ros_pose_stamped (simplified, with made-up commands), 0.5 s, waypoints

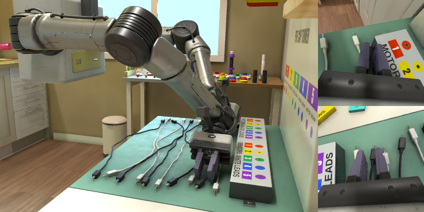R 559 -343 28, -10 -89 -45, -99 11 0, 19. L 609 106 47, 40 80 -45, 89 -45 0, 11. Base. Camera 628 -980 323, -26 94 -22, 96 27 1
right_pose: {position: {x: 0.5595, y: -0.3433, z: 0.0279}, orientation: {x: 0.569, y: -0.634, z: 0.348, w: 0.391}}
right_gripper: {position: 0.0189}
left_pose: {position: {x: 0.6092, y: 0.1056, z: 0.0470}, orientation: {x: -0.725, y: -0.447, z: -0.446, w: 0.274}}
left_gripper: {position: 0.0108}
base: {forward: 0.0000, left: 0.0000, turn_left: 0.000}

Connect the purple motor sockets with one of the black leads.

right_pose: {position: {x: 0.5563, y: -0.3427, z: 0.0214}, orientation: {x: 0.569, y: -0.634, z: 0.349, w: 0.390}}
right_gripper: {position: 0.0218}
left_pose: {position: {x: 0.6094, y: 0.1053, z: 0.0233}, orientation: {x: -0.725, y: -0.447, z: -0.446, w: 0.274}}
base: {forward: 0.0000, left: 0.0001, turn_left: 0.000}
